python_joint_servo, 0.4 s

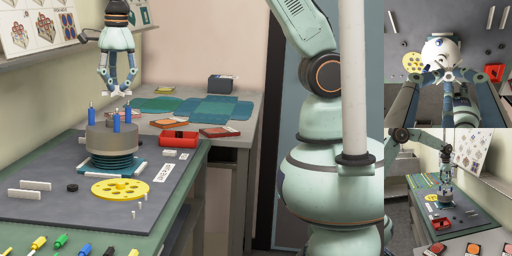R joints -14 20 87 -2 66 134, 503 120 228, 1 -1 -100, -50 -87 0, 18, tips 0 -16 146, 16 9 146, -13 8 146. Torso joints 286. Base. Camera 67 1431 465, 17 -95 -24, -98 -18 3
arm.servo_j([-0.241, 0.358, 1.514, -0.042, 1.144, 2.347])
arm.gripper.move(0.018)
arm.move_thumb(0.000, -0.016, 0.146)
arm.move_index(0.016, 0.009, 0.146)
arm.move_middle(-0.013, 0.008, 0.146)
torso.move(0.286)
base.move(0.000, 0.000, 0.000)

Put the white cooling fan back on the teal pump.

arm.servo_j([-0.277, 0.407, 1.526, -0.043, 1.080, 2.386])
arm.gripper.move(0.003)
arm.move_thumb(0.000, -0.001, 0.139)
arm.move_index(-0.002, -0.002, 0.136)
arm.move_middle(0.003, -0.002, 0.135)
